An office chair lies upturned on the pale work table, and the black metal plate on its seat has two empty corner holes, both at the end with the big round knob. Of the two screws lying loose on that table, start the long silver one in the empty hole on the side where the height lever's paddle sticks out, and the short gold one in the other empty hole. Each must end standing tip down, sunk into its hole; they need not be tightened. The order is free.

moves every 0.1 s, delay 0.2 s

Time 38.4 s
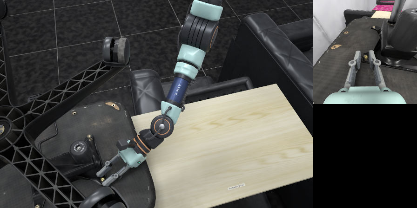C557 R465689306426536443439500579022e536629400

R535494489512498484500
R528494511512499484500
R521491531511500486500
R514491546510501488500
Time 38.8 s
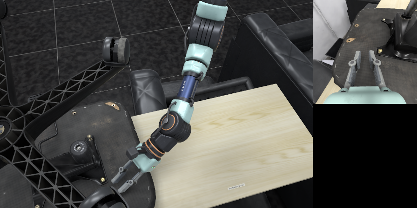C557 R479685301436556448437500578022e540631402

R509491547509502489500
R507491540507502490500
R506493531506502492500
R505496520505502494500
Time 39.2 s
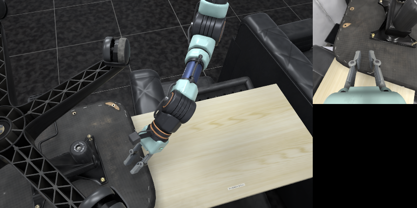C557 R484681316445571456438500578022e543636413

R503499511504502496500
R501500505
hold
hold
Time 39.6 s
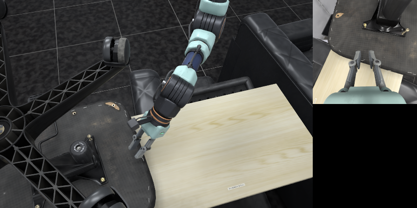C557 R487679325451579462439501579022e544637418

R499500500
hold
hold
hold
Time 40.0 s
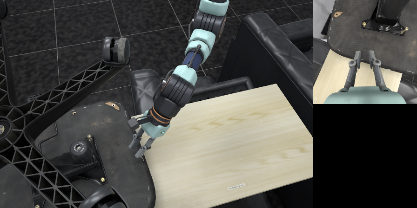C557 R487679325451579463440500580022e544637417

hold
hold
hold
hold
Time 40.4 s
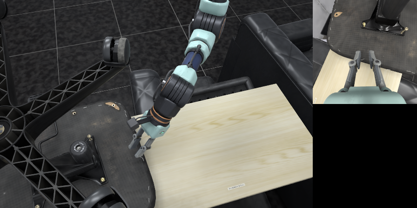C557 R487679325451579463440500580022e544637417

done
